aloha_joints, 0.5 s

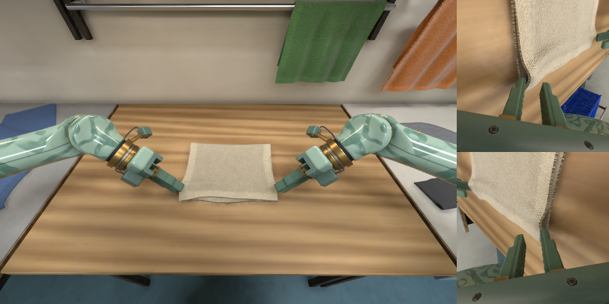R joints 81 58 -73 113 -88 74 0, 470 -134 40, -16 70 -70, 32 -64 -70, 22. L joints 90 58 -84 113 -82 67 1, 472 131 36, -15 -70 -70, -31 -64 70, 22. Torso joints 148. Base. Head 0 48. Camera 238 0 426, 67 0 -74, 0 -100 0
[1.568, 1.019, -1.462, 1.969, -1.439, 1.172, 0.013, 0.20, 1.420, 1.013, -1.267, 1.975, -1.537, 1.284, 0.003, 0.20, 0.148, 0.000, 0.000, 0.000, 0.000, 0.838]

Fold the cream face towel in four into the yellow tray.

[1.655, 1.080, -1.471, 2.011, -1.508, 1.291, 0.044, 0.20, 1.498, 1.077, -1.274, 2.017, -1.596, 1.389, 0.035, 0.20, 0.149, 0.000, 0.000, 0.000, 0.000, 0.838]
